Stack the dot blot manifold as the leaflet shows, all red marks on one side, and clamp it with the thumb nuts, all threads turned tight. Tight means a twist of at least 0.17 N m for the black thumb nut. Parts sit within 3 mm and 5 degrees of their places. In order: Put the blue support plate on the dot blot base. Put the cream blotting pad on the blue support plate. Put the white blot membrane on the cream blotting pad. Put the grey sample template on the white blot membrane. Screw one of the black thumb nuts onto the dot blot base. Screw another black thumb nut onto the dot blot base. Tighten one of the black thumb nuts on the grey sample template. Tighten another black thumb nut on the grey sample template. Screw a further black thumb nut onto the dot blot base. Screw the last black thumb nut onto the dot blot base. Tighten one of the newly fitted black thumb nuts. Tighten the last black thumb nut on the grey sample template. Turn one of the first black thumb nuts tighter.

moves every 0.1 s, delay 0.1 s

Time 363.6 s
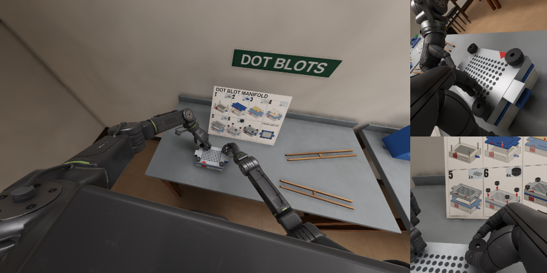C556 R524669343436570532545500589006t513527603i513553605m506537558r492534552l483532547e569625239 L494670350504600499416504555067t513500604i520421605m505420605r492466556l482467550e437595313

R505502497500521499500m500500497r500500498l500500498
R505502497500516499500r499500498l500500498
Lm499492503
Rm500500498r500500498l500501498
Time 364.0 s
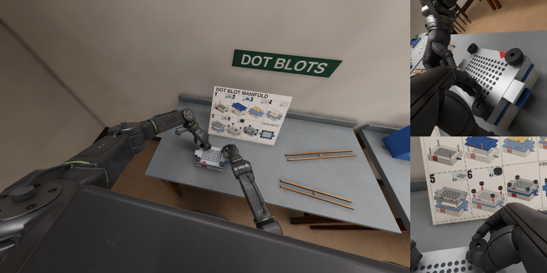C556 R525669343444570543561500579005t512527603i515553605m506537556r492533550l483533545e555628233 L494670350504600498416505555067t513500604i520421605m505420605r492466556l482467550e437595312

hold
Li500501500
R502500500500500500500t505528486m500501498r500501499l500501499 Lm499492503
Lm499493503
hold
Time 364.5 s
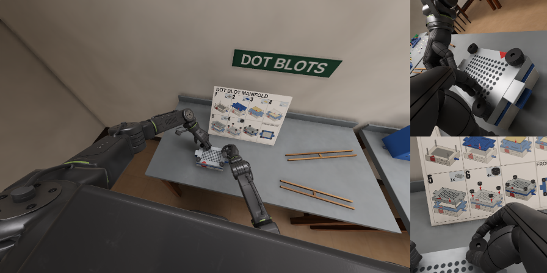C556 R524669343444570544561500579005t512528603i515552605m506537553r492534548l482534543e554628233 L494670350504600498416504555066t513500604i520422605m505421605r492466556l482467550e437595312

hold
R501500500500500500500t505527487r499501499l500501499
hold
hold
Li501499500
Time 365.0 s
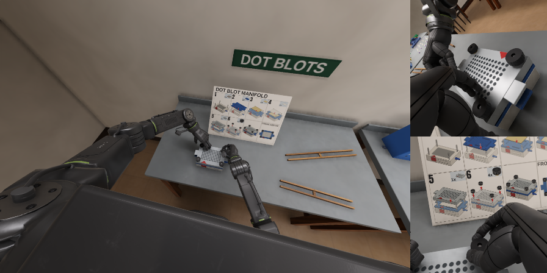C556 R523669343444570543561500579004t512528603i515553605m506538552r491535547l482535542e553628234 L494670350504600499416504555066t513500604i520422605m505422605r492466556l482467550e436595313

R501500500
hold
Rt507527487r500501500
hold
Li499500500
R503501500500499500500t504515494i502482493 Lm498492504
R507501498500497500500t500501500i500498500
R509501498t499499500i500501500r500499500
